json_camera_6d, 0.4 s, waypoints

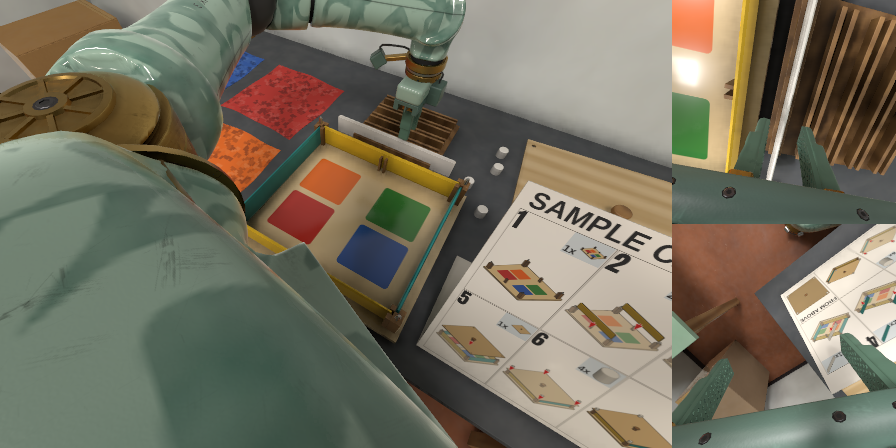R 499 199 78, 0 53 85, -57 -69 43, 110. L 155 -205 615, 0 54 84, 54 -71 45, 30. Base. Head 55 58. Camera 508, 0 -53 -85
{"right": {"position": [0.499, 0.199, 0.078], "rotation": [-0.819, 0.486, -0.305, -0.574, -0.695, 0.434], "gripper": 0.110}, "left": {"position": [0.155, -0.205, 0.615], "rotation": [-0.842, -0.455, 0.290, 0.539, -0.710, 0.452], "gripper": 0.030}, "base": [0.000, 0.000, 0.000], "head": [0.961, 1.011]}

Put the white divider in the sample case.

{"right": {"position": [0.499, 0.199, 0.078], "rotation": [-0.819, 0.486, -0.305, -0.574, -0.694, 0.434], "gripper": 0.110}, "left": {"position": [0.154, -0.182, 0.653], "rotation": [-0.842, -0.458, 0.285, 0.539, -0.714, 0.446], "gripper": 0.030}, "base": [0.000, 0.000, 0.000], "head": [0.960, 1.011]}
